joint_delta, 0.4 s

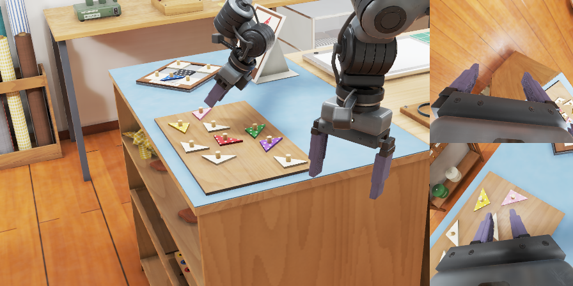R joints 29 31 -73 94 -68 -89 0, 387 -216 80, 43 -44 -79, -71 -70 0, 36. L joints 16 72 -35 102 -67 -21 -42, 388 455 179, 13 -2 -99, 55 -83 9, 94. Torso joints 666. Base. Camera 815 1188 653, -26 -86 -43, -95 32 -7

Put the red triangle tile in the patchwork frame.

R557408398473513506466500 L500500500500500501500500 B500500500
